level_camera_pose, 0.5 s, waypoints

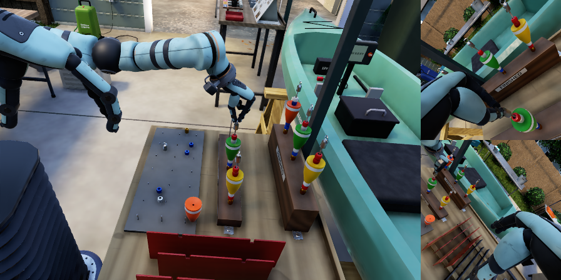R -141 170 230, 0 100 0, 99 0 14, 81, tips 13 -10 103, 18 89 104, 3 90 105. L 105 401 589, 0 100 0, -99 0 -16, 0, tips 13 -30 105, 14 -41 105, 6 -37 54. Base. Camera 616, 5 63 77, 100 -7 0
R465542308500600500599500514081t500500500i500500500m500500500 L526600397500600500401500484000t500500500i500500500m500500500 B500500500

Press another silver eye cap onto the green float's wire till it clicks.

R465543308500600500599500514081 L526599398500600500401500484003t500506500i499493501m500500501
